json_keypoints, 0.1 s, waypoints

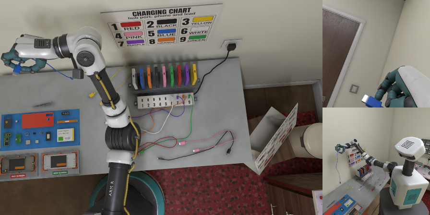R 546 -384 1422, 34 75 -56, 54 34 77, 4, tips 18 33 106, 18 60 109, 6 44 68, -10 41 60, -22 40 54. Base. Camera 82 -497 2091, 12 -12 -99, -74 -67 -1
{"arm": {"points": [505.3, -474.2, 1490.1, 539.5, -388.0, 1413.0, 552.4, -379.8, 1431.6], "thumb": [17.7, 32.6, 106.5], "index": [18.3, 59.6, 108.7], "middle": [6.5, 43.7, 68.1], "ring": [-9.6, 41.0, 60.1], "little": [-21.6, 40.0, 54.3]}, "base": [0.0, 0.0, 0.000]}

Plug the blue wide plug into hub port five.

{"arm": {"points": [505.2, -474.4, 1490.0, 540.5, -387.4, 1414.5, 551.3, -380.7, 1429.9], "thumb": [17.8, 34.7, 105.4], "index": [19.0, 54.6, 106.6], "middle": [6.5, 43.7, 67.4], "ring": [-9.6, 41.0, 60.2], "little": [-21.0, 40.9, 53.4]}, "base": [0.1, -0.2, -0.001]}
